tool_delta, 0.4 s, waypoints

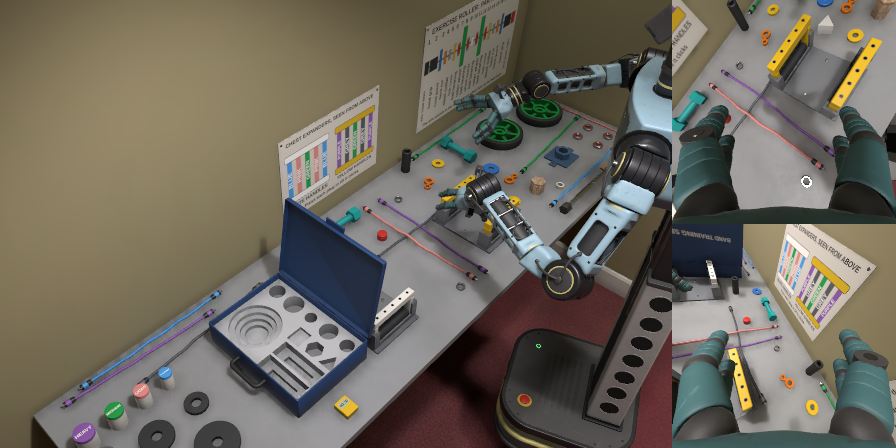R 393 1145 1675, -87 45 -18, -33 -28 90, 112, tips 19 -66 131, 19 66 131, -19 66 131, -19 -66 131. L 352 1244 1400, -4 79 61, 97 19 -17, 112, tips 19 66 131, 19 -66 131, -19 -66 131, -19 66 131. Base. Camera 1447, 0 68 73, 100 0 0

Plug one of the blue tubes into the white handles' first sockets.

R416430512534461463500t500500500i500500500m500500500r500500500 L499500500t500500500m500500500r500500500
